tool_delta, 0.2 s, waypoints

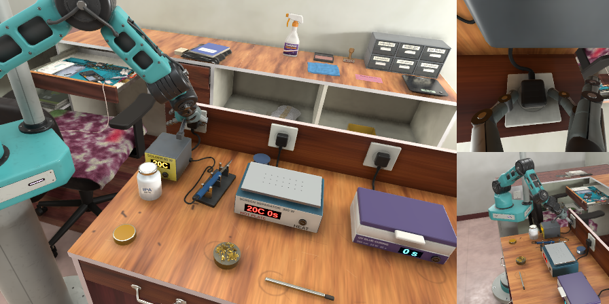R -88 510 898, 7 75 66, -99 -4 15, 42, tips 0 -29 121, 19 77 116, 0 28 123, -19 76 116. Camera 611, 4 57 82, 100 -6 0

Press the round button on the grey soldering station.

R499500498499500500503t500496501i500506495m500502500r500509494
